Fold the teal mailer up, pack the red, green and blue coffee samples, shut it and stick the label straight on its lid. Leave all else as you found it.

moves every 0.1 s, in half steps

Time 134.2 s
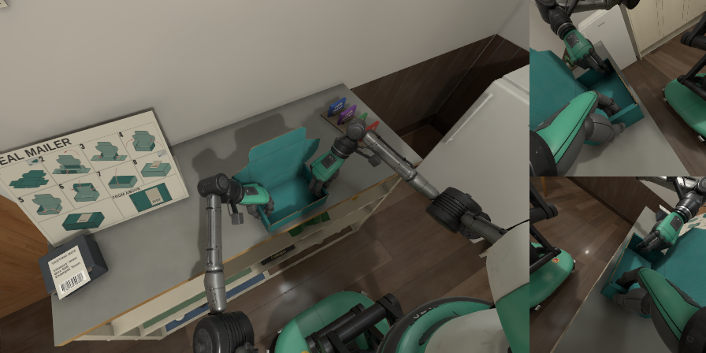C558 R551684351513599493413508450004t515555622i524573625m506573624r490541553l478542551e626656320 L499684329506599486411499455004t517457624i523438624m506439624r489455557l478458551e481651248

hold
hold
R500522503496498485500
R498514501498498481500
R496508501503498478500
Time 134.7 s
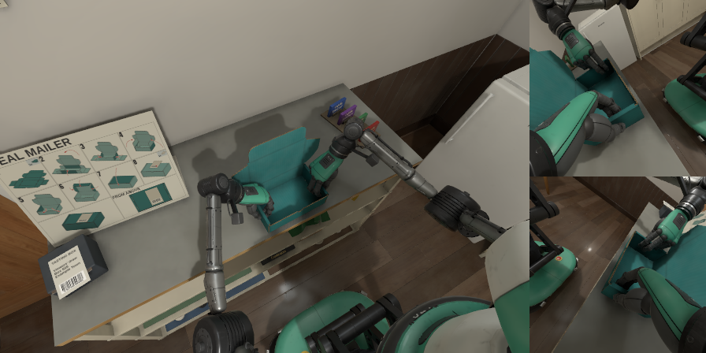C558 R551684352518598494414513450004t515555622i524574625m506574624r490541553l478542551e625655321 L499684329506599485410499456004t517457624i523438624m506439624r489455557l478458551e481651248

R496504501504498476500
R496506501504496476500
R496512498504496479500 Li498509497
R498522497
R499530498
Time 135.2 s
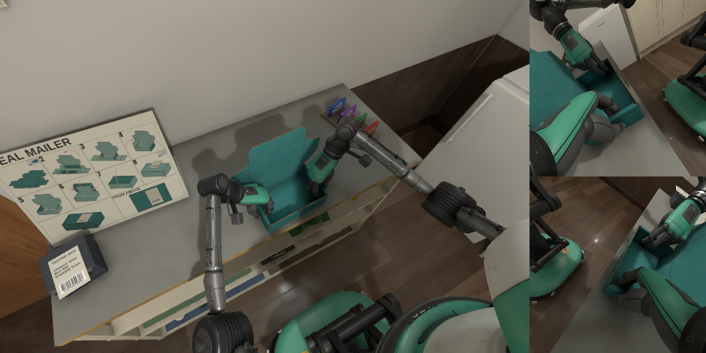C558 R550684352528596500416524450005t515554622i523573625m506573624r490542553l478542551e621653323 L499684329506599486410499455004t517457624i522438624m506439624r489456557l478458551e481651248

R500532500498498491500
hold
hold
Rt503522488i499489497m500488497r500501501 Lt502476488i500507497m500508496r500501499
Rt501508497i500496500m500496500r500500501 Lt501491497i500502499m500503499r500501500
Rt500499500i500501500m500501500r500500501 Lt500501500i500499500m500499500r500500501
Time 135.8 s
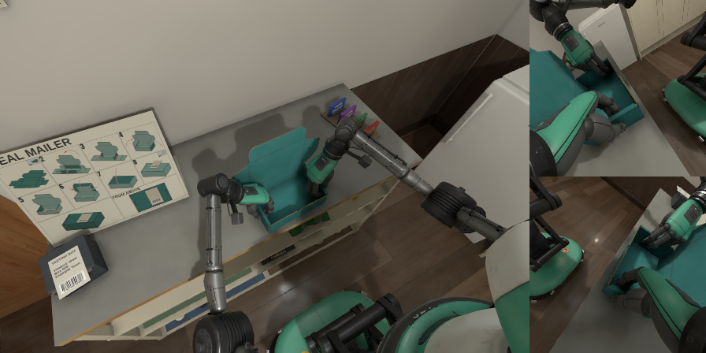C558 R550684352528596500417524450006t516552623i524573625m506573624r490541552l478542551e621653323 L499684329507599485411499455005t517458624i523437624m506438624r489456557l478458551e481651248

Ri500502500m500502500r500500501 Lt500501500i499499500m500499500r500500501
Rt500500499i500503500m500503500 Lt500501500i500498501m500498500r500500501
Rt500500499i500503500m500503500r500500501 L494514499t500502499i500498500m500498499r500500499
Rt500492499i500506500m500506500r500500505l500499501 Lt500507499i500494500m500494500r500501501l500501501
Rt500482499i500511500m500512501r500500510l501498503 Lt499519500i500487501m500489501r500502503l500500503
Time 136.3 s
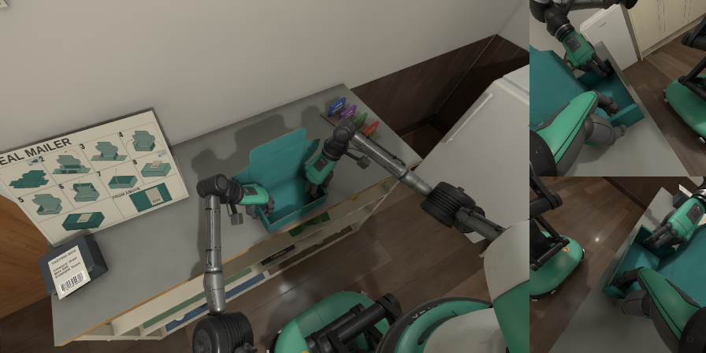C558 R550684352529596501417525450018t516546623i524579625m506579624r491540550l478542551e621653322 L498684329507599486411500455016t517463624i522432624m506433624r489456557l478458551e481651248

Rt500466499i500514500m500514501r499500515l501498506 Lt499522500i501482501m500484501r501505506l500501503
Rt499472501i500509500m500510501r499501515l501499503 Lt499523501i501480501m500481501r501503507l501502506
Rt499483501i500502500m500503500r499502514l500500502 Lt499520500i501481500m500481500r501504509l501502504
Ri500497500m500498500r499502513l500500502 Lt499519500i500481500m500481500r501502508
Rt500499501i500496500m500496500r499503513 Lt500514500i500489500r500501508l500500502
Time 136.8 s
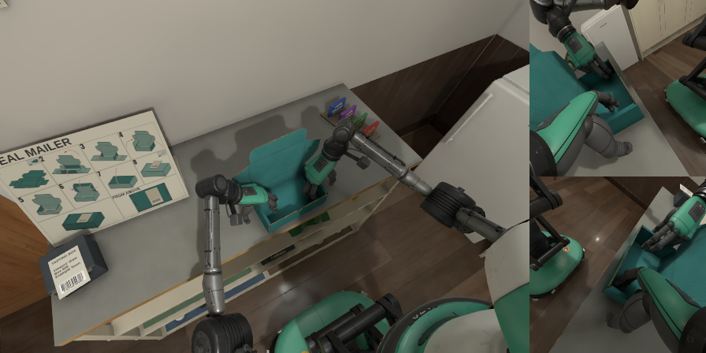C558 R550684351529596501417526450057t515516624i524587625m506589625r490540564l478540557e621653322 L498684329508599487411501454079t515496624i524401626m506404625r491462564l479460557e480651247

Ri500496500m500496500 Li500495500m500495500r500500507
Ri500496500m500496500r500503510l501500501 Li500501500m500501500r499499507l500501502
Ri500496500m500496500r500503510 Lt500501500i500502500m500503500r499498507
Ri500495500m500495500l501500501 Li500503500
Ri500495500m500495500l500499501 Li500504500r500497507
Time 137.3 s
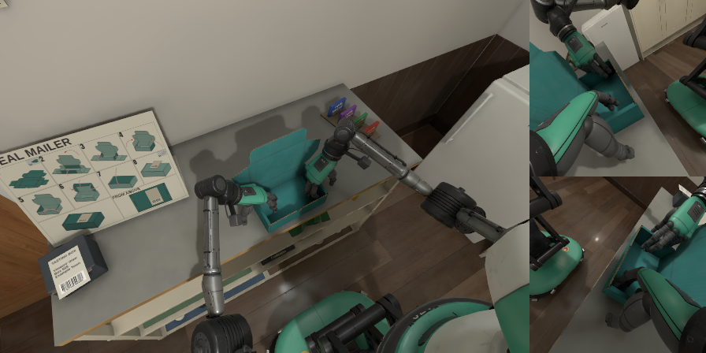C558 R550684351528596501417525450051t515516624i524581625m506582625r490540567l479540559e621653322 L498684329508599487411501454084t515502625i523402626m506404625r490462567l478461559e480651247

Rm500495500r500502508 Lr500497506
hold
R505526503 Lr500497505
R504516505492500493500r500502507l501500500
R501504507492500496500 L502518503r500497504
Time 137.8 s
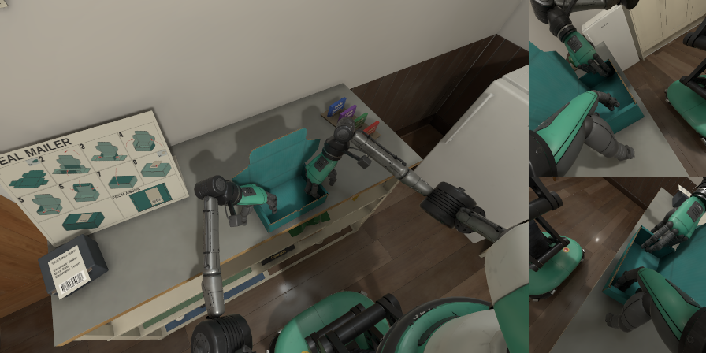C558 R550684351529596500417525449047t515516624i524578625m506578625r490540568l479539559e621653323 L498684329508599487411501454083t515502625i523405626m506404625r491461567l478461559e480652247

R501498507495500504500 L505506503500498503500r499497504
R501492504500502510500r499502505 L508488504505494506500
R504480502504502517500 L510466502511494507500r499498502
R502468499506502523500r500500499 L507444499513498507500r500500499
R500458500504500527500r500499495 L506428498516500507500r500501496
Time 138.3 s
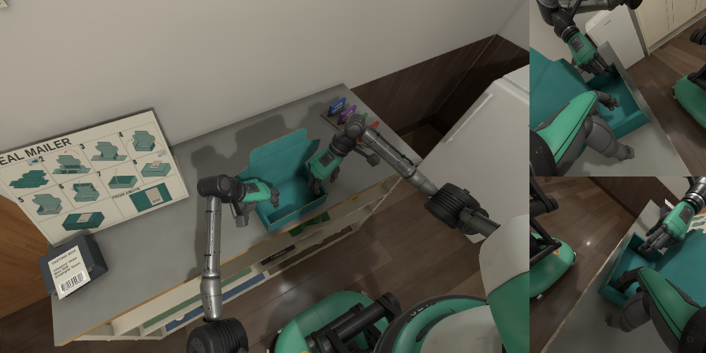C558 R550679352515599502414514451047t515516624i524578625m506578625r490542573l479539559e625655322 L499676330503600495413500451083t515502625i523405626m506404625r490458570l478461559e479652244

R497454502502500529500r500498495 L503422498515498506500
R491456507506500526500r500499496 L495426497516494495500r500501497
R481462508510502525500 L488440494515492483500
R458476495513506520500r500500498 L485456491515492478500
R436490484517510515500r500500498 L484466490516490475500
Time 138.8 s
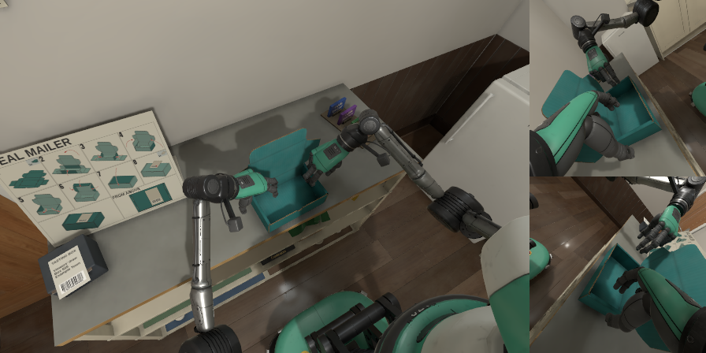C558 R543670353494599509412499453047t515516624i524578625m506578625r490541568l479539559e628656320 L498660329511599510417515447083t515502625i523405626m506404625r490460567l478461559e476651240

R427504479521510514500 L485474491516490475500
R433516480524508514500 L485476491516490475500
R449540484524504514500r500499499 L488476494514490476500
R467560491521502514500 L491472495514488476500
R483566498520500512500 L493464498513488474500
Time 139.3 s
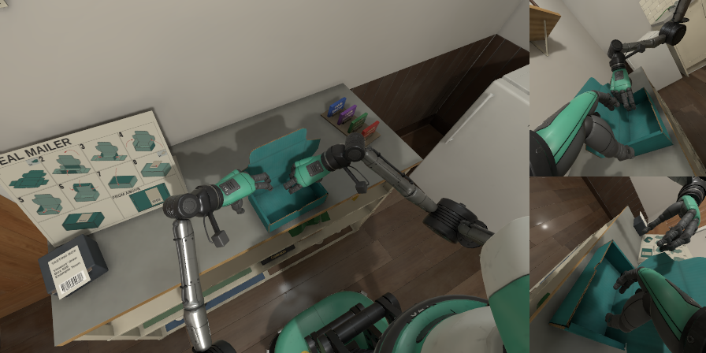C558 R529678350483594528409497458047t515516624i524578625m506578625r490540566l479539559e626662315 L495653328531592525428540443083t515502625i523405626m506404625r490460566l478461559e476655233

R493560503517498509500 L493458503511488476500
R495546504513498507500 L492454519507488474500
R498538504509500505500 L491452533500488472500
R500530503 L488452546498492471500
R501524502 L488454553493492472500
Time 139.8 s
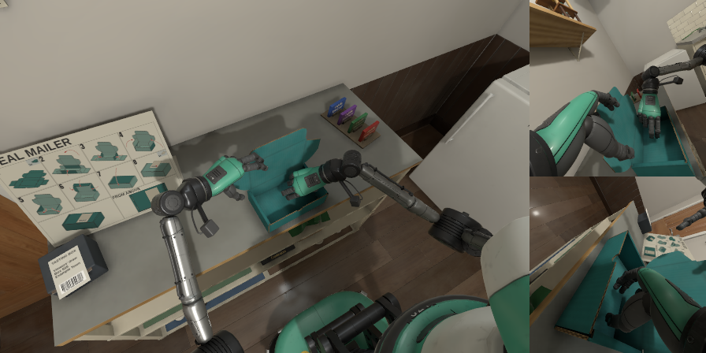C558 R528688351479591537410496457047t515516624i524578625m506578625r490540566l479539559e630666310 L493640335549582531445556439083t515502625i523405626m506404625r490460566l478461559e478655237

R500520500 L489458557492494473500
R502520499 L489460557492494473500
R502514499 L492466550493494478500
L494474538493496482500
Ri501500501 L497486522
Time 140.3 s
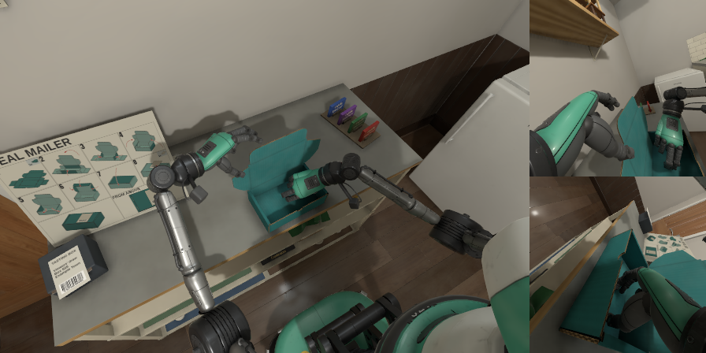C558 R528690351478590537410495457047t515516624i523578625m506578625r490540566l479539559e630667309 L492631347563572528459561433083t515502625i523405626m506404625r490460566l478461559e480648250

hold
hold
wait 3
Ri502500500 L498500501
hold
L498502501
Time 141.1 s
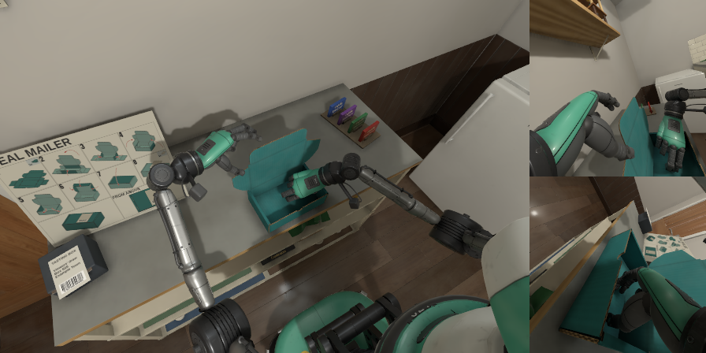C558 R528690351478590536410495457047t515516624i524578625m506578625r490540566l479539559e630667309 L492631347563572528459562433083t515502625i523405626m506404625r490460566l478461559e480648251

hold
hold
hold
R501512502 L517504517
R501516502 L533510535501498502500
L542526540505500503500
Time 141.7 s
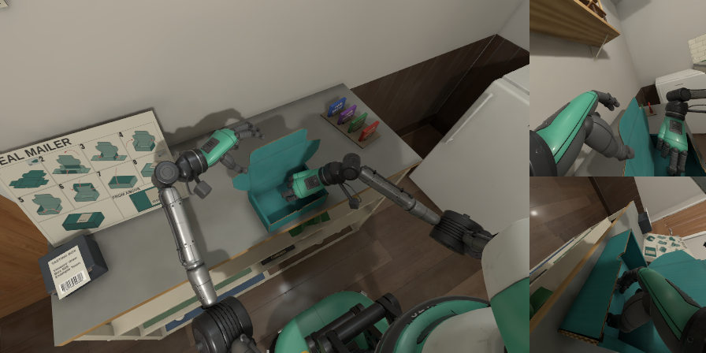C558 R527690351477590536410495457046t515516624i524577625m506578625r490540566l479539559e630667308 L495632350563572528459562433083t515502625i523405626m506404625r490460566l478461559e481648253

L535540534508500504500
Ri501501501 L521546519513500507500
Ri501501501 L509544508519498511500
Ri501502501 L505530496525498516500
L505518493529500517500
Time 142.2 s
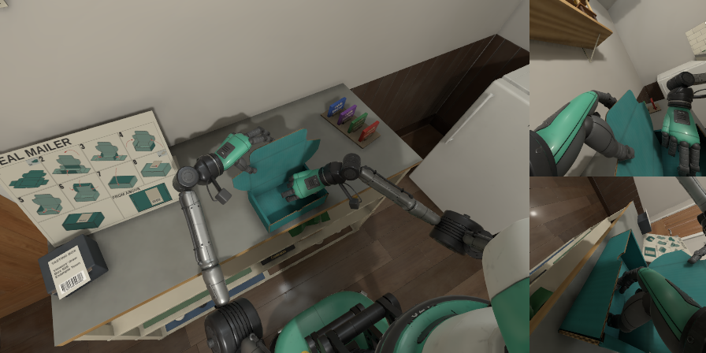C558 R528690351477590536410494457046t515516624i523576625m506578625r490540566l479539559e630667308 L500641355557573539455567441083t515502625i523404626m506404625r490460566l478461559e486654252

L505510491533500519500
L507510489535500518500
Ri502503501 L507510487535500518500
L507510487533502519500t496500500i501501500
L507512489533502519500i502502500
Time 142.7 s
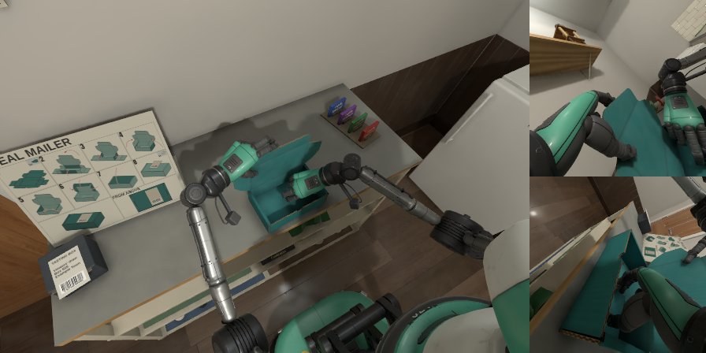C558 R528690351477590536410494457047t515516624i523577626m506578625r490540566l479539559e630667308 L501642352545567559443573462084t520502625i522402625m506404625r490460566l478461559e489661245

L507518489533502519500t492500499
L507524489536502520500t490500499i503503501
L507528492536502520500t488500499i503504501
L506534495533502519500t488501499i503506501
L505540496527502517500t488502499
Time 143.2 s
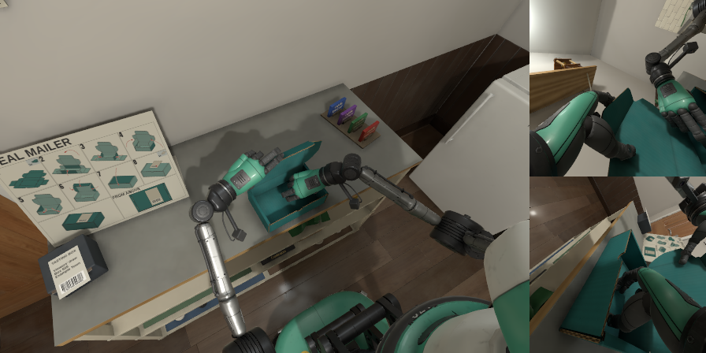C558 R528690351477590536410494457047t515516624i523577626m506578625r490540566l479539559e630667308 L503646349535553577431571482082t518500624i523402625m506404625r490460566l478461559e494668239

Ri503503500 L503546498517502512500t489503499i503506501
L500548503508502507500t490504499i503507502
L498546507500502500500t492506499
L496536508494502499500
L496504508497502500500t494507498i501505501e490494503
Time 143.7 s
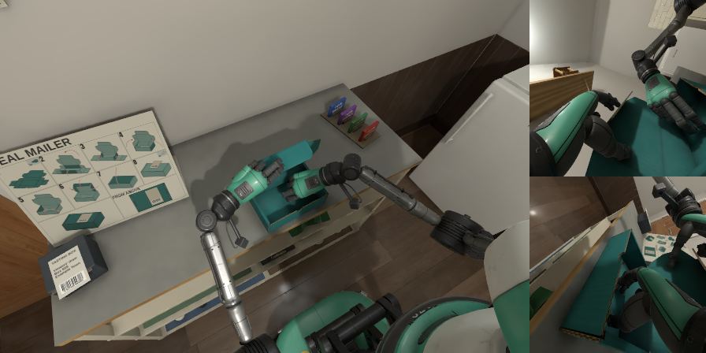C558 R528690351477590537410494457047t515516624i524578625m506578625r490540566l479539559e630667308 L503654348533550580429569487080t511501625i526407626m506404625r490459566l478461559e498670236

L494470505501502502500t497506498
L486454501493502495500t501503499i499499499m500501500
L476458499478500489500t504494502i498500500m500503501r500500499
L466470496469500484500t505491502i498501500m500504500r500500497l501499498
L461476496468500482500t504491502m500504500
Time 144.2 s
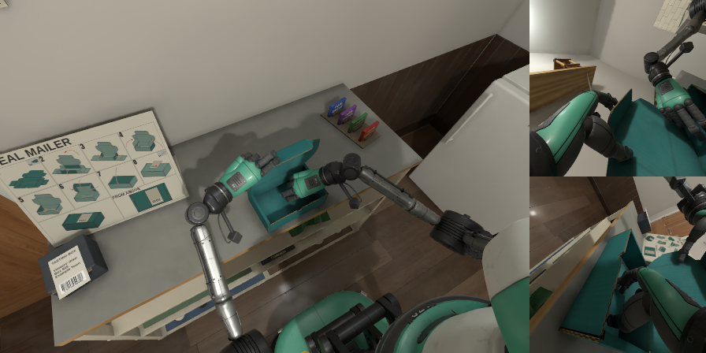C558 R528690351477590536410494457047t515516624i524578625m506578625r490540566l479539559e631667308 L500646348537557574433571479079t513501625i524406626m506407626r490460565l478461559e491666238

L453476492467500481500t502502500i500498500m500497500r500500501l500500501
L446476490467500481500i500497499m500496500
L436474487467500481500t500505499
L430474487467500481500
Ri502503501 L433478487469500484500l501500500
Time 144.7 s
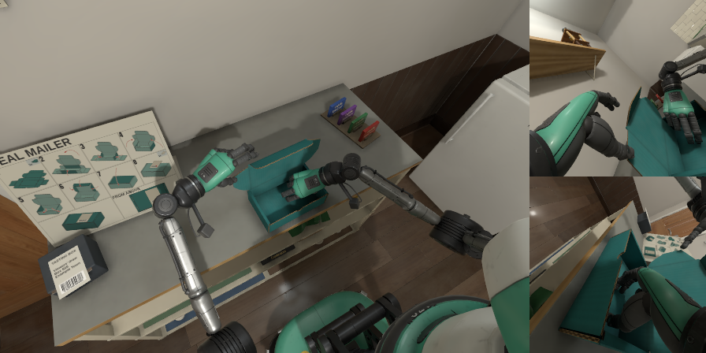C558 R528690351477590536410494457047t515516624i524578625m506578625r490540566l479539559e631667308 L486640344548568555445572458083t515502625i523404625m506404625r490460566l478461560e482657242

L443484489477500488500
L467492493487500493500
L486496498
Ri501503501
hold
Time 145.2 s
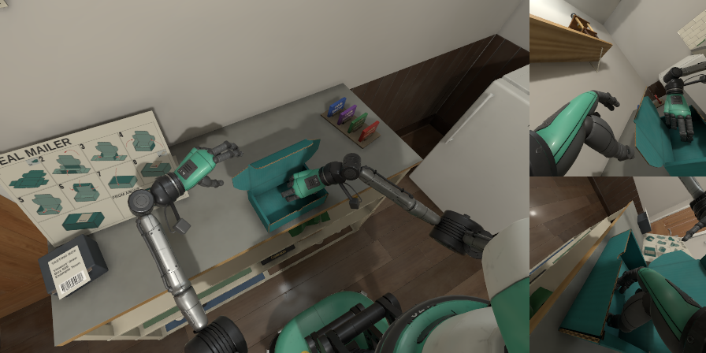C558 R528690351477590536410494457047t515516624i524578625m506578625r490540566l479539559e631667308 L478637342552571548450571450083t515503624i523404625m506404625r490460566l479461560e478652243

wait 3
L498504504
hold
hold
Ri502504500
hold
hold
L497498502494494505500t500495500i500507500m500506500
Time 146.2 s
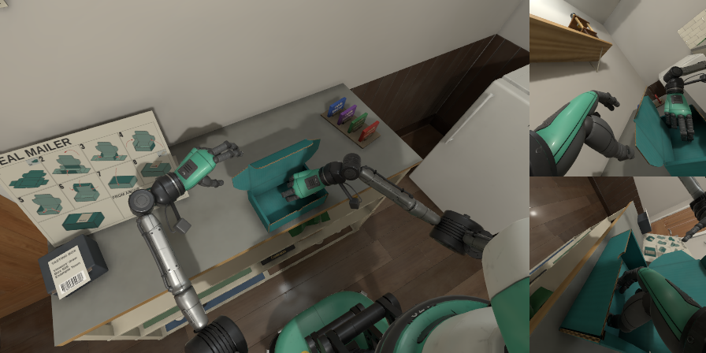C558 R528690351477590536410494457047t515516624i523578625m506578625r490540566l479539559e631667308 L478638342552571548450570450083t515503624i523404625m506404625r490460566l479461560e478652243

L491496502485488510500t500489500i500512500m500511500
L487494503477482516500t500489500i500513500m500512500
Ri503503501 L484496502474478518500t500489500i500512500m500512500
L485496504472476520500t500491500i500506500m500505500
L488498504472476520500t500497500i500504500m500505500
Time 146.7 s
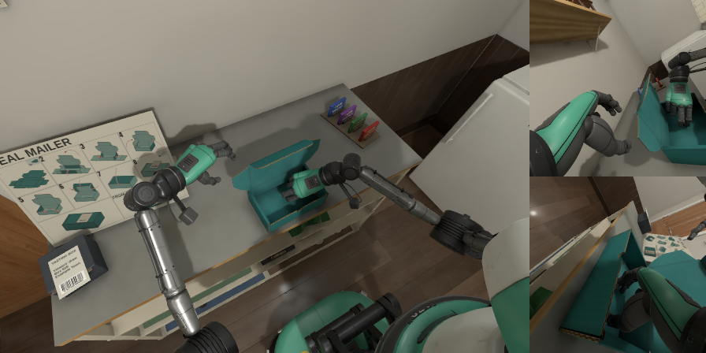C558 R528690351477590536410494457047t515516624i524578625m506578625r490540566l479539559e630667308 L475637342535585540451553431053t515488625i523421625m506419625r490460566l479461560e474648241

L489498506472476520500t500497500m500503500
Ri502503501 L491502505472476520500t500499500m500502500
L494508505474476518500t501488499i500506500m500506499r500500498l500500498
L494514505474476518500t500499500i500501500m500501500r500500499l500499500
L497528505474478518500t500501500i500499500r500501500l500500501
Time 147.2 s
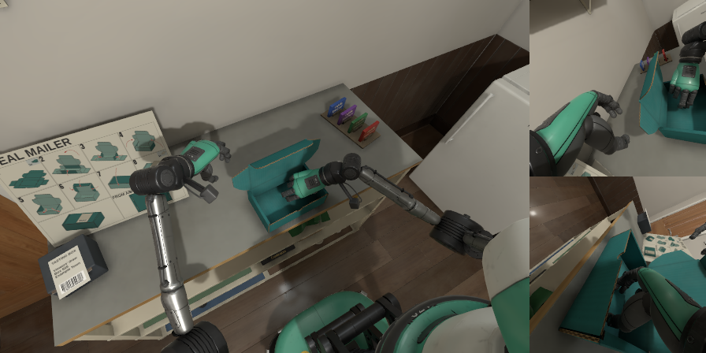C558 R528690351477590536410494457047t515516624i524577626m506578625r490540566l479539559e630667308 L472639342513596523462527412040t516480624i523425625m506425625r490460565l479461559e470641241

L498544507477482516500r500500501l500500501
L504562505485488510500t500502500
L506570501m500499500
L511570494
L514564489503500500500
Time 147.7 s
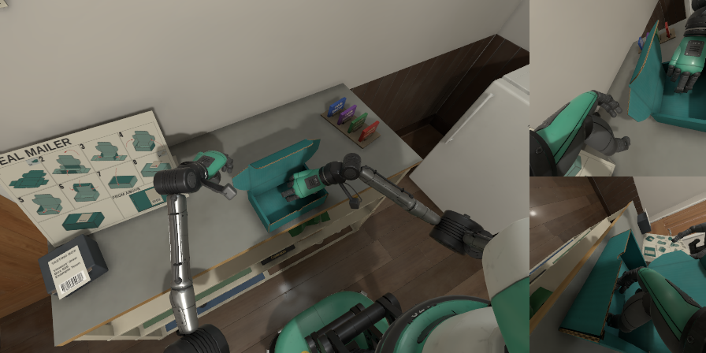C558 R528690351477590536410494457047t515516624i524577626m506578625r490540566l479539559e631667308 L473653342504599513469513406047t515484624i523422625m506422625r490460566l478461560e471644239

L521550478506496498500
L525534467512492496500
Ri501504500 L532522459519488495500
L536516458525486493500
L545512467529482492500
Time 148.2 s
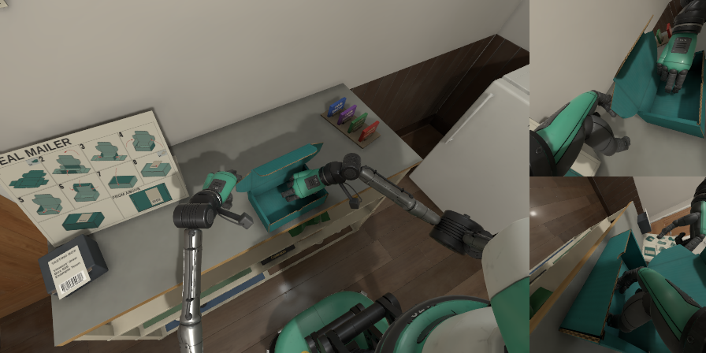C558 R528690351477590536410494457047t515516624i524578625m506578625r490540566l479539559e631667308 L480661334506596526476527406047t515484624i523422625m506422625r490460566l478461560e472653222

L552512479532480492500i501501500
L557510495531478493500
L556510506529474495500
L551506516524470498500
Ri502505501 L546506519518466501500i502498501
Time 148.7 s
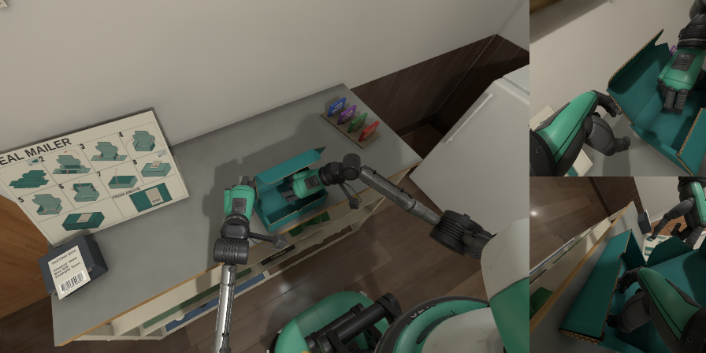C558 R527690351477590536410495457047t515516624i523577625m506578625r490540566l479539559e630667308 L492663333501586551498551414045t515484624i522426625m506422625r490460566l478461560e483665210

L541504526517464502500i503496501
L537506530517464502500
L531506532517464505500i503496500
Ri503506501 L526508536515464506500i502496500
L520510538515464506500e606528536
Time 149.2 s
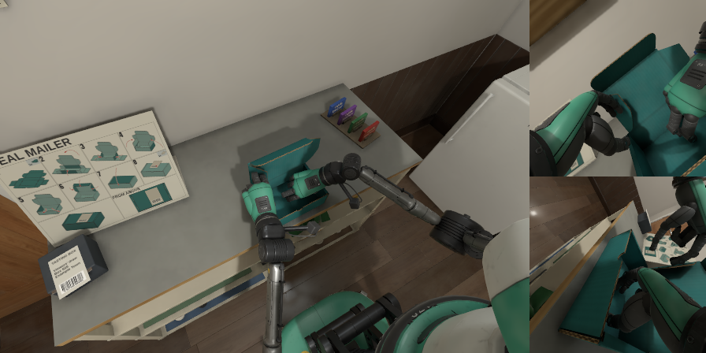C558 R528690351477590536410495457047t515516624i523577625m506578625r490540566l479539559e631667308 L499663340482577561523563426047t515484624i525423625m506422625r490460566l478461560e510679216

L516510539515464506500e586516534
L511508532511472507500i500497500e558506531
L510506525508482507500i500497500e536502522
Ri502506501 L504504515504490505500e517500515
L501502507500498500500i500497500e499500506
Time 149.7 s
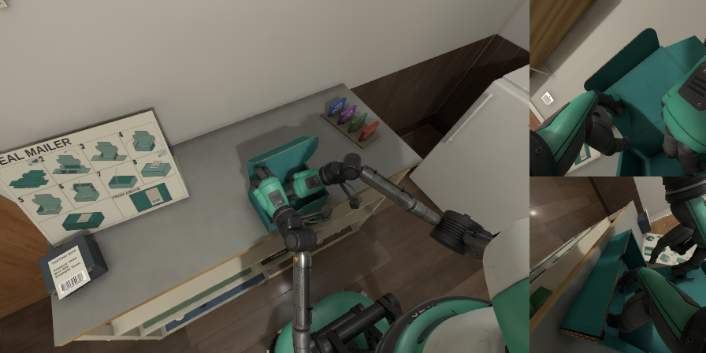C558 R528690351477590536410494457047t515516624i524577625m506578625r490540566l479539559e631667308 L501664346466571562534571438047t515484624i525422625m506422625r490460566l478461560e523681222

L493500495496508498500e458496493
L489498483491520495500i499497500e430492479
L484496474488528494500e419486470
L483494470484534493500i499499501e408476468
Ri503507501 L479494471482536494500
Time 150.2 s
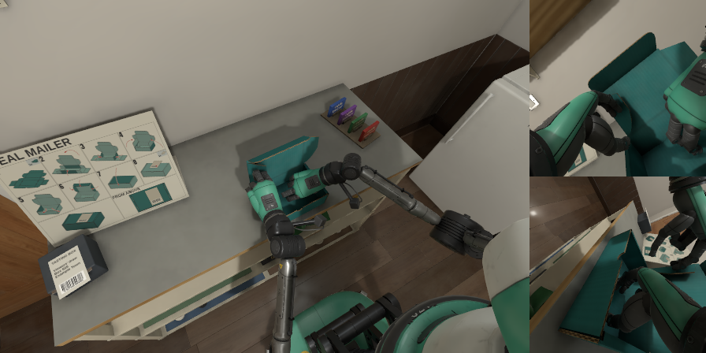C558 R528690351477590536410494457047t515516624i524577625m506578625r490540566l479539559e631667308 L500664341479576561525565428048t515484624i524420625m506422625r490460566l478461560e508678217

R500510500 L476494473482538494500
R503482495498500494500 L472496474482538497500i500501500
R507446489494500492500 L469496471482538497500
R515410493484500490500i500501499 L464496462482536497500
R530400499475502484500i498495499 L467494452482536499500
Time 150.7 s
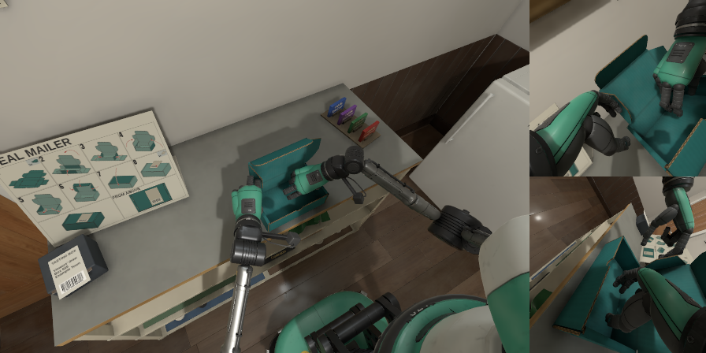C558 R529681350481593532410496457050t515516624i526583626m506578625r490540566l479539559e629665312 L494663333499586552501552415048t515484624i523421626m506422625r490460566l478461560e481663208

R551410516469506484500e483462539 L491496451484536505500i500501500
R569428532469510487500i498496500 L522502454485536510500
R582452542472522494500i499498500 L553510460486534514500
R586468544479532499500 L566512468488532520500
R580480539481538502500 L563514483489532522500
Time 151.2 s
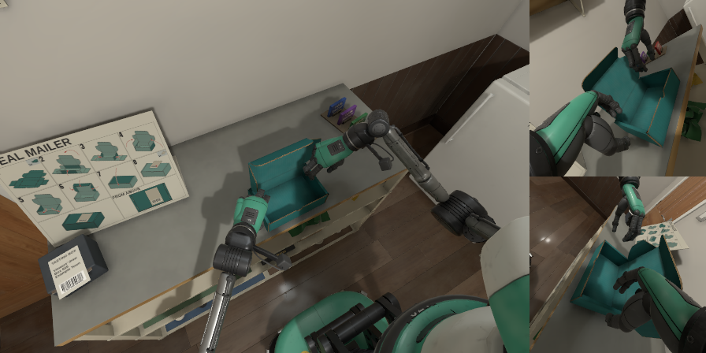C558 R547666356491599511404495471047t515516624i524578626m506578625r490540566l479539559e632658318 L501665322504592540471539413047t515484624i523422626m506422625r490460566l478461560e470649203

R570482536485540504500 L550512498490534523500
R559484535489540506500 L534508511492534522500
R549484535492540506500 L524506517493532523500
R532484541493540508500 L519504518493532523500
R518486552493538508500 L519502518492532522500
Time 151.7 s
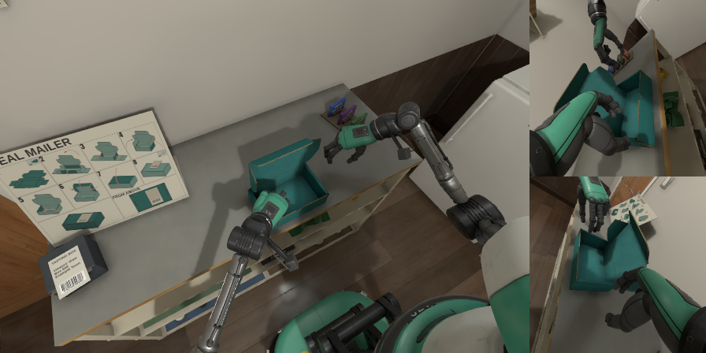C558 R560661366489599504401488507047t515516624i524578626m506578625r490540566l479539559e641659316 L509667324494594533440523423047t515484624i523422626m506422625r490460566l478461560e469649214

R499490575495530507500 L517502522493532521500
R481494595497518502500 L516504526495532522500
R462498584498508501500 L519508533493532523500
R449500558 L524516542492530522500
R444500517 L523544551496520514500
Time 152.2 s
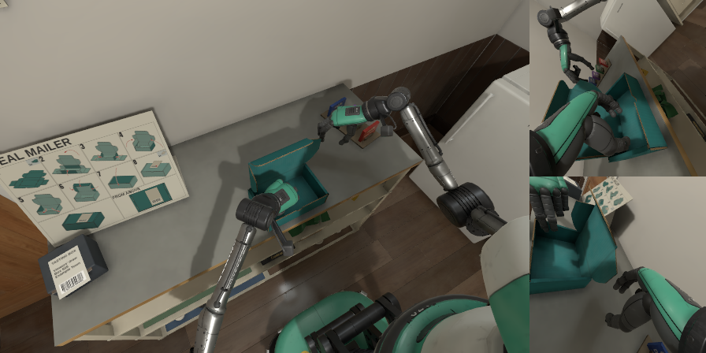C558 R555660384486599502403486522047t515516624i524578626m506578625r490540566l479539559e632653323 L514669331484594530419505442047t515484624i523422626m506422625r490460566l478461560e471649231

R449500487503500500500 L517572550
R465500479 L507584535
L501576517
L499560506
L498544501
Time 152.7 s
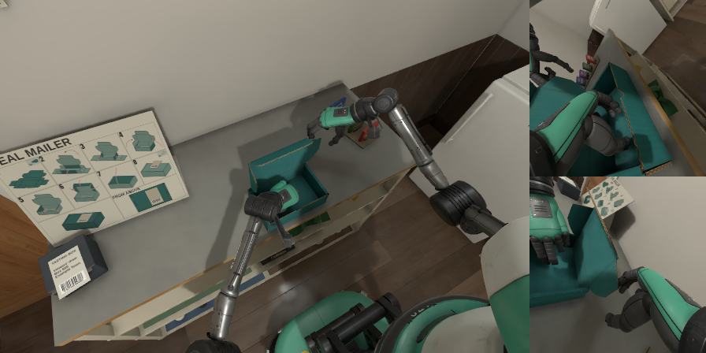C558 R547660382486599503404486522047t515516624i524578626m506578625r490540566l479539559e628653323 L516687339483594530416502445047t515484624i523422626m506422625r490460566l478461560e477654236

L500532500
L499528498
L500522497
Li501498500
L496520498i502498500
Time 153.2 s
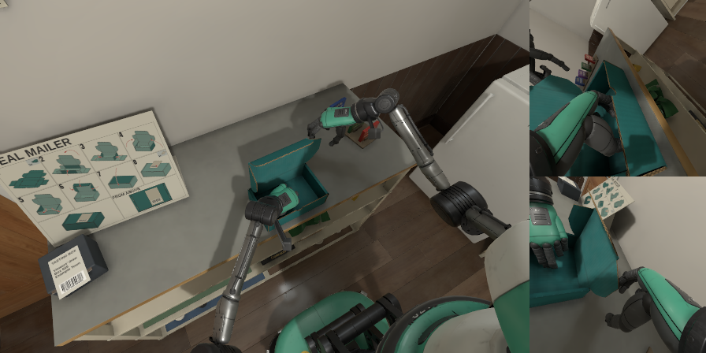C558 R548660382486599503404485522047t515516624i524578626m506578625r490540566l479539559e628653323 L516690339484594532417504445046t514484624i522424625m506422625r490460566l478461560e477655234

L496520498
Lt501500500
Lt501500500i503498500
hold
R500502503 Li503498501
Li503498501
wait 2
R510504484501506504500
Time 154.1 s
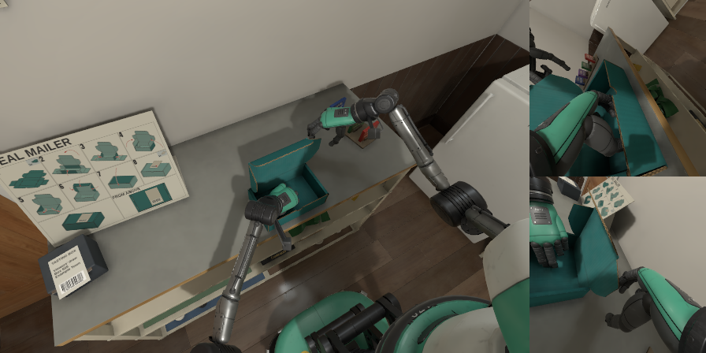C558 R548660382486599503404486522047t515516624i524578626m506578625r490540566l479539559e628653323 L516690340484594532417504445046t515484624i524423625m506422625r490460566l478461560e477655234

R521508465504510512500 Li503497501
R524510450506514521500e548560441 Lt500500501
R517510445507516525500
R502512442510518528500
R486510444511518530500
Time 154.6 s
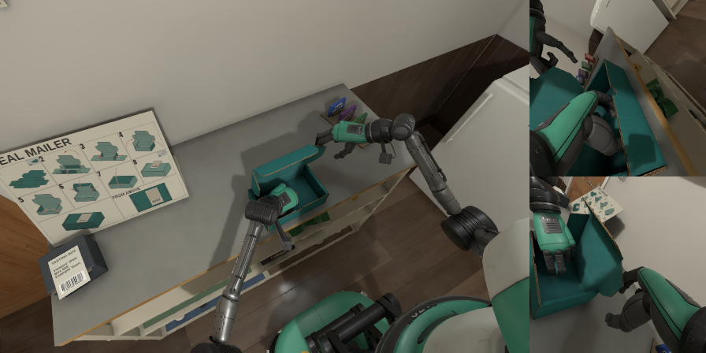C558 R552662371470595512411468533047t515516624i523578626m506578625r490540566l479539559e639666308 L516689340484594531417504444046t515484625i524423625m506422625r490460566l478461560e477655235

R473510450512522528500 Li502496501
R465508459511526527500
R460508466512528521500i502501500
R459506474511532517500 Li502495501
R457506481511534514500i503504500e458528434 Lt499500499i503494501
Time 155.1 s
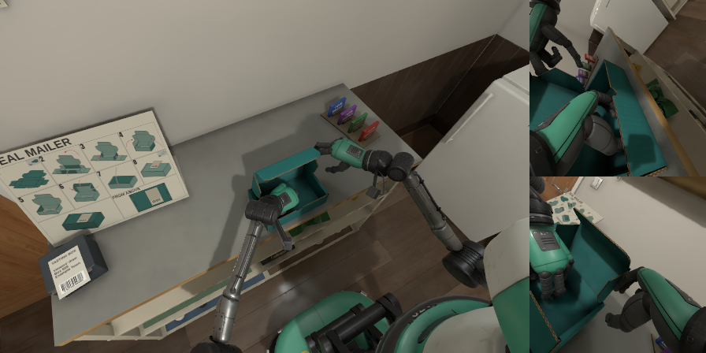C558 R545663362456584531431447548046t515516624i522575625m506578625r490540566l479539559e637677288 L516689340484594531417504445046t515484625i524424625m506422625r490460566l478461560e477655235

R455506485511536514500i503505500e462518446
R455506492513536513500e464512455 Li503494501
R458508498513536510500i502504500e455510457
R457510504513536510500e441508455
R457510507515534509500e434504453 Li503494501
